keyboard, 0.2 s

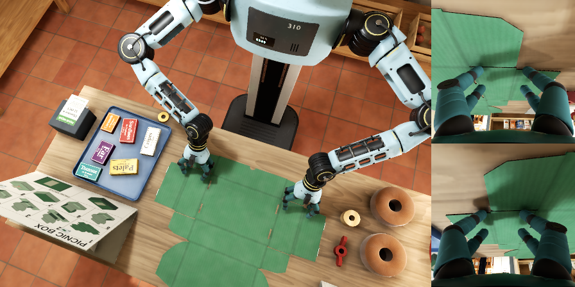R -110 1077 292, -13 91 -39, 93 -2 -35, 52, tips 18 -34 131, 19 34 130, -19 35 131, -19 -35 131. L 246 1077 160, -15 91 -38, 94 1 -34, 63, tips 19 39 131, 19 -40 131, -19 -40 131, -19 39 131. Base. Camera 1960, -3 94 35, 100 3 0

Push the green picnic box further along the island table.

R> d12 f1 w32 i2 l1 z3 index 0 1 1 L> d13 f1 w31 i3 l1 x1
